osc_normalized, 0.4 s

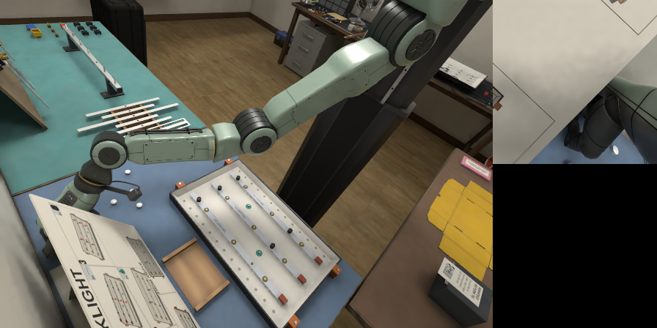R 768 -285 802, 5 0 -100, 100 6 5, 5, tips 22 38 129, 24 74 131, 8 52 89, -13 48 80. Base. Camera 815 106 1469, -63 -32 -70, -64 74 23

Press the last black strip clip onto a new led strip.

[0.003, 0.001, -0.013, 0.000, 0.000, 0.000, 1.00, 0.000, -0.007, -0.003, 0.007, -0.028, 0.001, 0.000, 0.000, 0.000, 0.000, 0.000, 0.000, 0.000, 0.000, 0.000]
